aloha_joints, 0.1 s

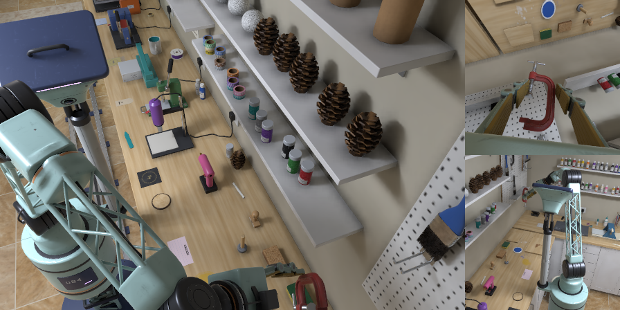R joints -27 23 86 52 63 -65, 671 592 554, -10 74 -67, -92 19 35, 75. Torso joints 152. Base. Camera 911 338 1352, -63 25 -74, 36 93 1
[-0.470, 0.410, 1.508, 0.908, 1.099, -1.139, 0.43, 0.152, 0.000, 0.000, 0.000]

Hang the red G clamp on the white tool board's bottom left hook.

[-0.480, 0.429, 1.432, 0.904, 1.108, -1.257, 0.37, 0.152, 0.000, 0.000, 0.000]
